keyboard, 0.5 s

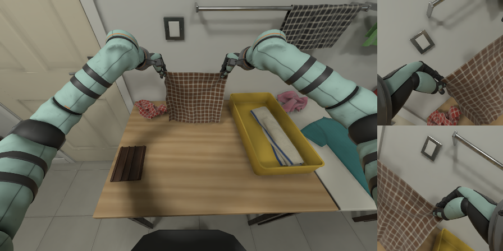R 133 267 508, -28 93 24, -9 -28 96, 0, tips 12 35 105, 18 40 105, 3 37 105. L -97 267 507, 28 93 24, -10 28 -96, 0, tips 13 -43 102, 19 -45 106, 4 -29 100. Base. Head 0 40. Camera 558, 0 74 67, 100 0 0

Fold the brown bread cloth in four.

R> d1 f59 s36 i2 q1 l2 L> d1 f58 s36 i1 e3 j1
